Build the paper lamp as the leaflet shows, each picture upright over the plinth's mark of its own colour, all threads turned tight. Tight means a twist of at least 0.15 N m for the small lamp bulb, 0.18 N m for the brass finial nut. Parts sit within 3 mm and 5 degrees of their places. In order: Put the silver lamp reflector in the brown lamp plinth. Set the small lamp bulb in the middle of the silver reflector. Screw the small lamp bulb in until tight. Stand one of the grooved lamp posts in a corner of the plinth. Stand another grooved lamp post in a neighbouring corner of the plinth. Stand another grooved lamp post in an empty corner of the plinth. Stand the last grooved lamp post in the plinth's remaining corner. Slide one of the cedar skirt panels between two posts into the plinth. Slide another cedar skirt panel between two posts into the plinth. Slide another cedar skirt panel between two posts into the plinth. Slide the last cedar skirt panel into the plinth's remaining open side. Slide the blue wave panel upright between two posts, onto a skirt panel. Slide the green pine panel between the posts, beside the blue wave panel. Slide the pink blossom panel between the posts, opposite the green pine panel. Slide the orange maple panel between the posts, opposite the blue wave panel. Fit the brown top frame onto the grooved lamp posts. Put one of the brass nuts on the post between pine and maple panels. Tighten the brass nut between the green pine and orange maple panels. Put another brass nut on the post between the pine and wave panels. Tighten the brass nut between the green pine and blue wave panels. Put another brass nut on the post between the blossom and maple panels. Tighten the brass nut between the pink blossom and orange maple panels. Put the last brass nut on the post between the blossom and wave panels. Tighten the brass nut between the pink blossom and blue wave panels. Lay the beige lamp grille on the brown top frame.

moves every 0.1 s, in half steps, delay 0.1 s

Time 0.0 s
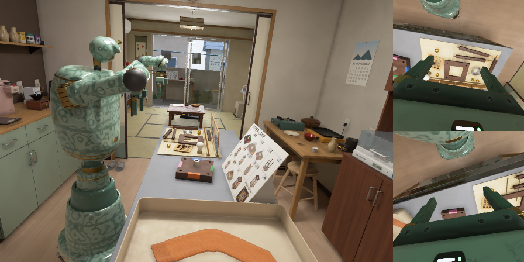C517 R424573543500600500504500600110e439522472 L442562619501600500503499600110e395510674

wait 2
L504500499499498499500
L509502497497496494500
L514502495497494491500
L523502492495494489500
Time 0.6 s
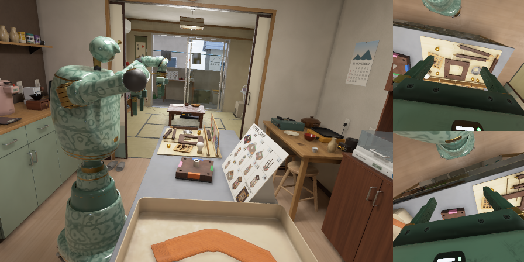C517 R424573543500600500504500600110e439523472 L443563619503600499501501600110e395511675

L530504491492492486500e500506503
L537504490489490480500e496506504
L546502487488488476500e497508506
R497498500 L553498486485488473500e500512506
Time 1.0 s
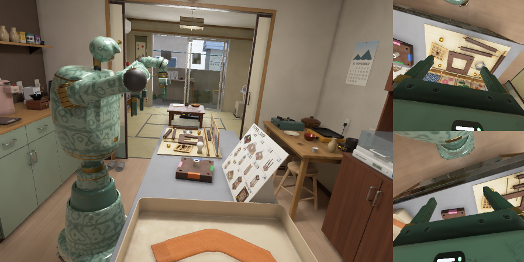C517 R424573543500600500504500600110e439523472 L450563617515599494495507600110e395512675

L558496483482488470500e498516507
L566490482481488466500e497516508
L570484481480490461500e498520510
L574474479477492458500e497520511
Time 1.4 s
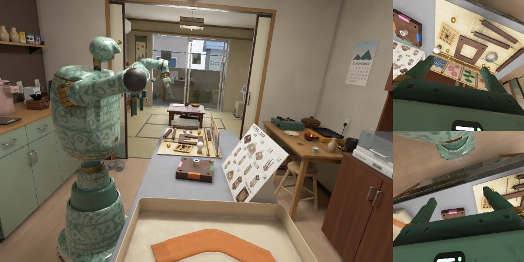C517 R424573543500600500504500600110e439523472 L463562614537592485490520597110e395514676

L573468478474496455500e495520510
L571456474473500451500e494522511
L567446469473504448500e495526513
L557438468472508447500e494526511
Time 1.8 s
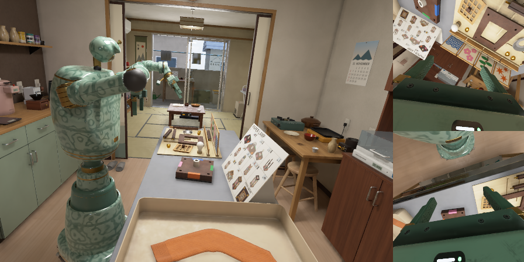C517 R424573543500600500504500600110e439522472 L479555608563572471498539592110e395517678

L546430464472514444500e493528513
L532424461473522443500e493530513
L512422458476528446500e491526511
L493424455477534447500e491528511
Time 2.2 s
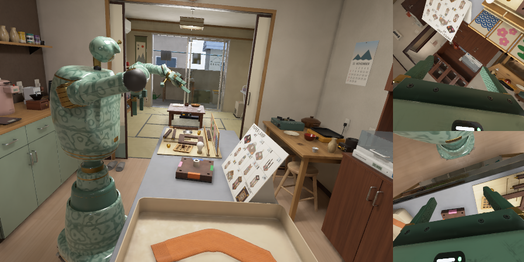C517 R424573543500600500504500600110e439522472 L487541601579537451527551582110e394522680

L473430451483540447500e490530512
L453436448489546447500e493528510
L436444447496548449500e494520506
L426456449504550452500e496512504
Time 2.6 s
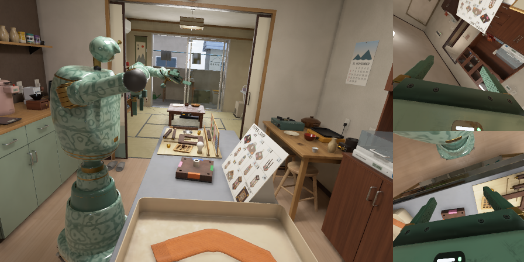C517 R424573543500600500504500600110e439523472 L481527590568504427565542563110e392527682

L418472451513552452500e497506503
L413494455522554457500e501504501
L413514464529552461500e503502500
L416538475538550467500e503502500
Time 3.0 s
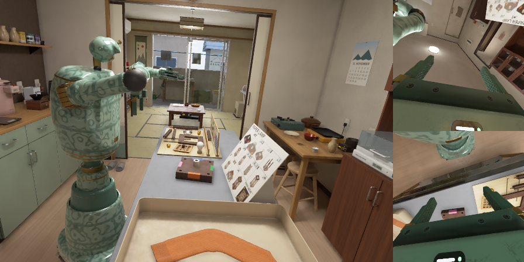C517 R424573543500600500504500600110e439522472 L464523581537496407593510536110e392529682

L421556489543548473500e503502500
L431572502547544477500e503500500
L442584517551540482500e503498500
L452592531556534486500e503494497
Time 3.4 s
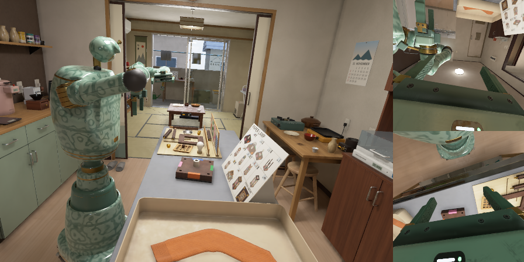C517 R424573543500600500504500600110e439522472 L449536579507522403599486504110e392529682

L465594547560528490500e503492497
L477588557560520493500e507498496
L487584568562514496500e504496499
L497576575561508497500e506496497
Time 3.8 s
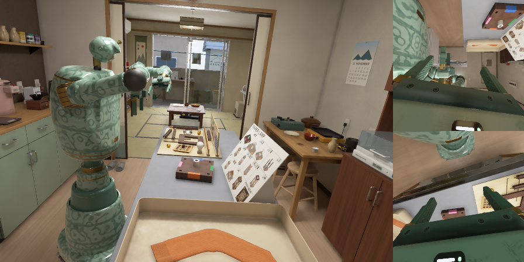C517 R424573543500600500504500600110e439522472 L443555590494559419597483480110e392529682

L504566579559504499500e504494499
L508554581555498500500e506496497
L511544581552494500500e504496499
L513536581550490500500e504498499
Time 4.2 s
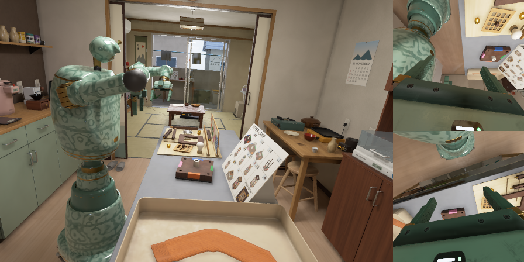C517 R424573543500600500504500600110e439522472 L444568606493585448596492474110e393529682

L512526577545488498500e503494497
L512518571541486500500e501494499
L511512564537486498500e504500499
L510506557533486499500
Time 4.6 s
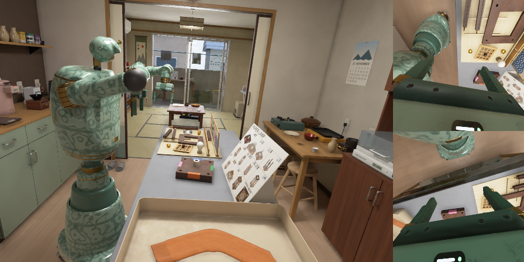C517 R424573543500600500504500600110e439522472 L446573622497597475598499482110e393529682

L509504550528486498500
L507500543523486498500
L505500534518488499500
L502498526516490499500
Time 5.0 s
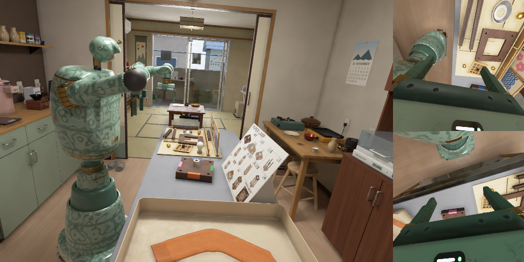C517 R424573543500600500504500600110e439522472 L448574632499600493600500492110e393529682

L502498517513494499500
L503498511507496499500e503504500
hold
hold
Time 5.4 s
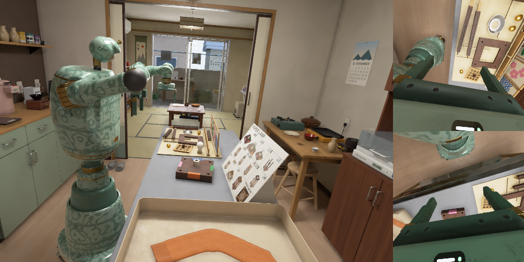C517 R424573543500600500504500600110e439522472 L449573635500600500600500496110e394528682

hold
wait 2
R501502501500500500485
R510512507500502500500
R522528515500504500500
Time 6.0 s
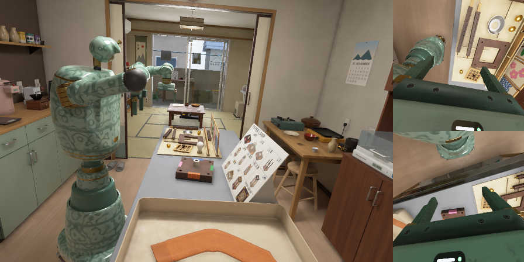C517 R424573543500600500504500600095e439522472 L449574635500600500600500496110e394529682

R542550527500508500500
R558568538500510500500
R568580546501512499500
R572586550501512499500
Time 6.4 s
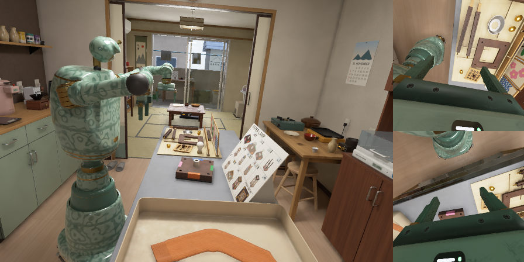C517 R432583548499600499509501600095e441528477 L449573635500600500600500496110e394529682

R574590551501514499500
R575590550501514499500
R575590550501512499500
R575590550501512499500e500566558
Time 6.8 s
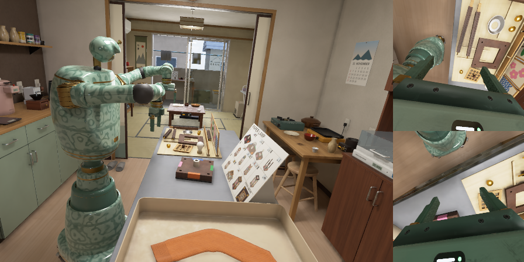C517 R448601558499600499518501598095e444539487 L449573635500600500600500496110e394529682

R571586549503512497500
R564576544502512496500
R551558534502510496500
R533540524501506499500
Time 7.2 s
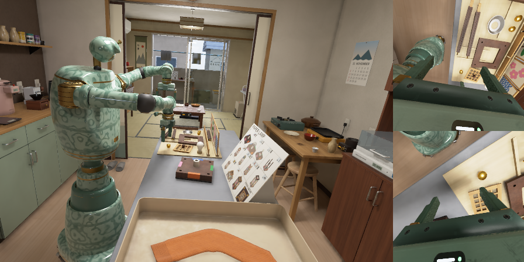C517 R462619568499600499527501596095e443551500 L449574635500600500600500496110e394529682

R517520512
hold
hold
hold
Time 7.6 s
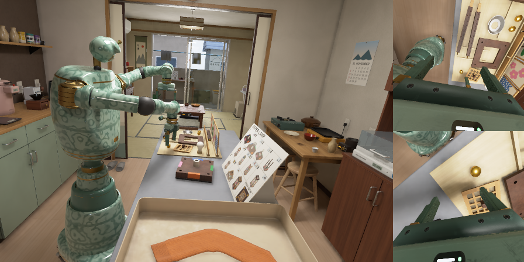C517 R467625571499600500529500596095e442555505 L449574635500600500600500496110e394529682

hold
hold
B501505501
B504513502
B507522502
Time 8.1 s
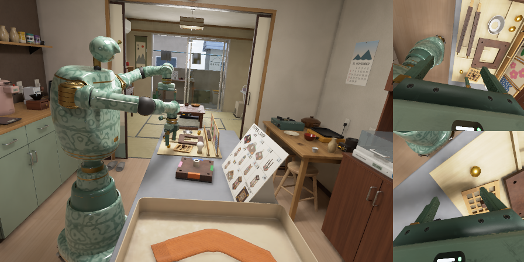C517 R467625571500600500529500596095e442555506 L449573636500600500600500496110e394529682

B509531503
B511539505
B514547506
B516552507
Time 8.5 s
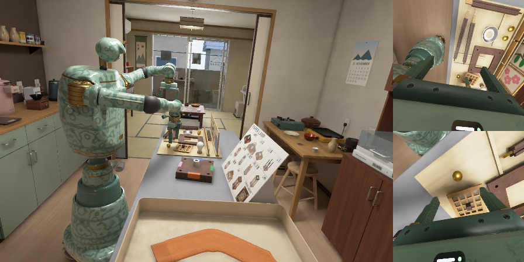C517 R471625584500600500528500596095e446555518 L452573649500600500600500497110e396529695

B517557507
B517561507
B518562507
B518563508
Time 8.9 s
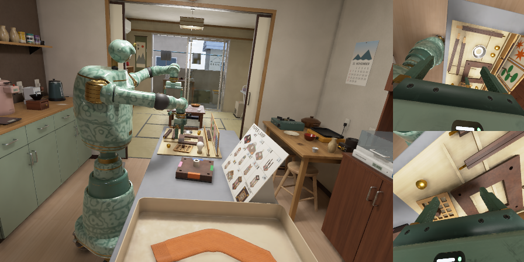C517 R478625610500600500526500596095e455555544 L458574674500600500600500499110e401529719

B518561508
B517560507
B516554507
B514549506
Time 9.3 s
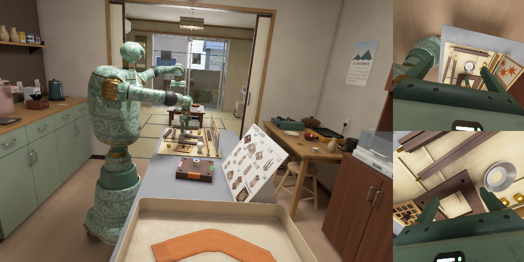C517 R485625638499600500524500597095e463555571 L463574702500600500600500501110e406529745

B512542505
B510535504
B508526504
B505516502
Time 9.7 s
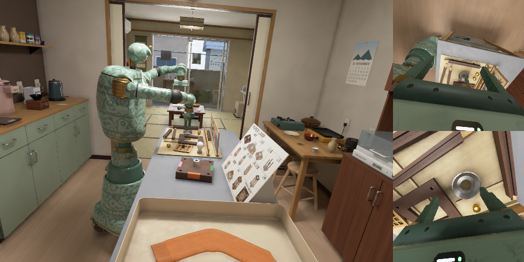C517 R489625658500600500523500597095e468555591 L467574722500600500600500503110e408529764

B502507501
hold
hold
hold
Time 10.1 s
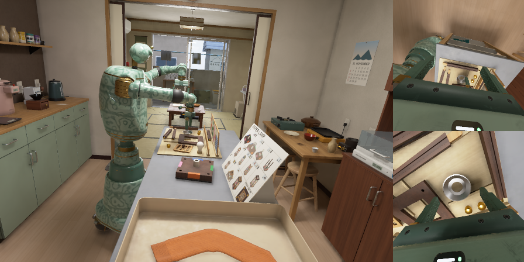C517 R490625663500600500522500598095e470555595 L467574726500600500600500503110e409529768

hold
hold
hold
R499514499
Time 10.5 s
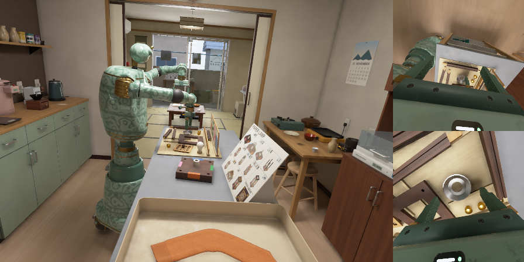C517 R490625663500600500522500598095e470555595 L467574726500600500600500503110e409529768

R497530497499500499500
R497548497
R499554496500502497500
R499548496
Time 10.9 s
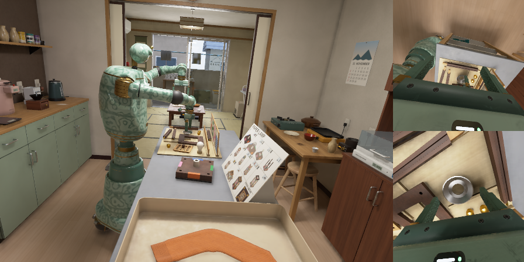C517 R490630662500600499522501598095e469558596 L467574726500600500600500503110e409529768

R499530499
R500514500
hold
hold
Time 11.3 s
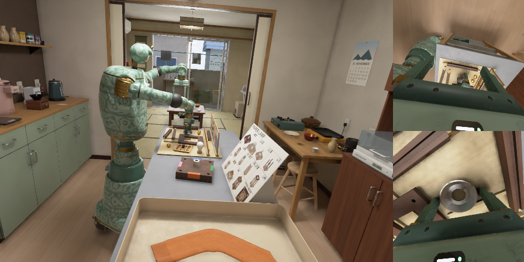C517 R490638662501600499523500597095e468562596 L467574726500600500600500503110e409529768

hold
R500498500500500500478
hold
hold
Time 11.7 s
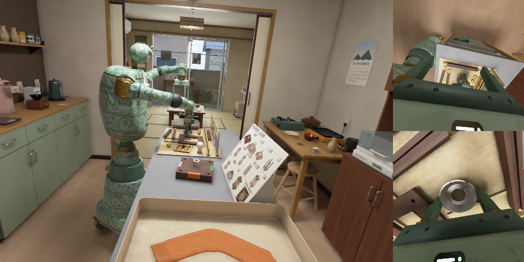C517 R490638662501600499523500597077e468562596 L467574726500600500600500503110e409529768

hold
R497500500500500500495
hold
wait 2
R501486499
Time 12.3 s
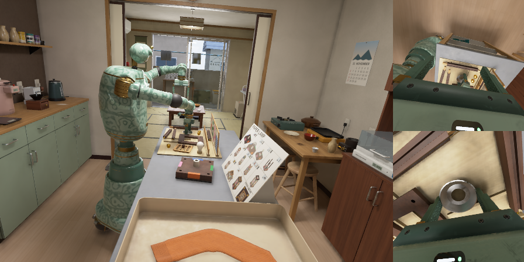C517 R490638662501600499523500597076e468562596 L467574726500600500600500503110e409529768

R502472496
R502450484500502500500
R502434468500506500500
R507436435500514500500
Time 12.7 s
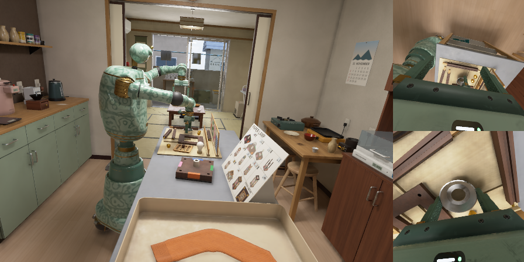C517 R490631660501600500524500597076e469559594 L467574726500600500600500503110e409529768

R512448406500522500500
R514462384500526503500e513480383
R515470376500528503500
R516476372499530501500
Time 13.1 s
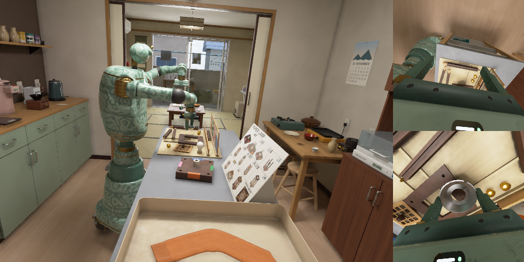C517 R493621640501600500539499592076e473551575 L467574726500600500600500503110e409529768

R516474372499528501500
R516476372499528501500
R516476372499528501500
R516476369499530501500
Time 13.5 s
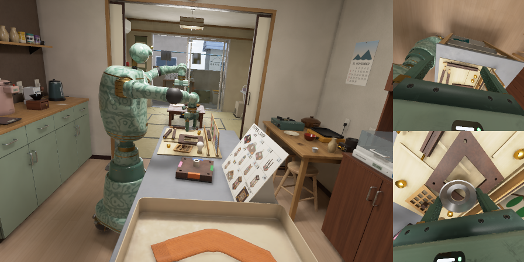C517 R496616614501600500556499583076e471548551 L467574726500600500600500503110e409529768

R516476369499530501500
R516478372499530501500
R516480372500530500500
R516486372500528500500
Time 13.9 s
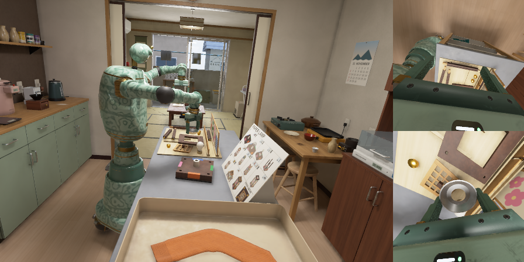C517 R500611588501600500573499569076e461544530 L467574726500600500600500503110e409529768

R515494370499528501500
R516502372499528501500
R518510370500530500500
R516516372500530500500
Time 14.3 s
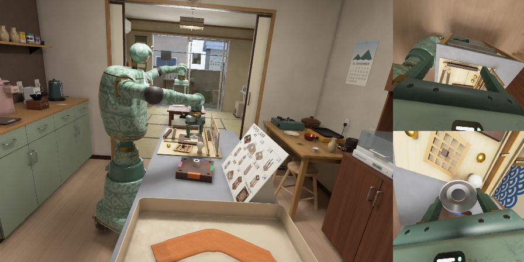C517 R503610561500600501585500552076e450543516 L467574726500600500600500503110e409529768

R515522373497528500500
R516526375497528500500
R516526375499528499500
R516524380500528500500
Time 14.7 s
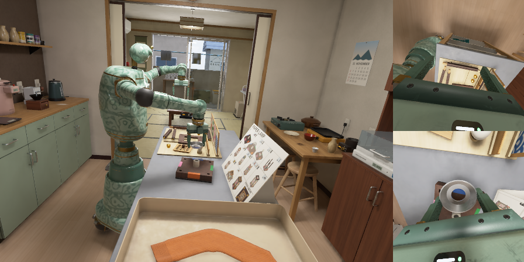C517 R506615534500600500594500533076e441545509 L467573726500600500600500503110e409529768

R514522390500524500500
R511518415499518499500
R507512444499512499500
R504506472497508500500
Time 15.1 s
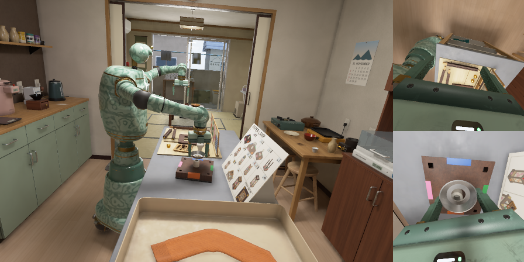C517 R509619514500600501598500518076e438548507 L467573726500600500600500503110e409529768

hold
hold
hold
hold
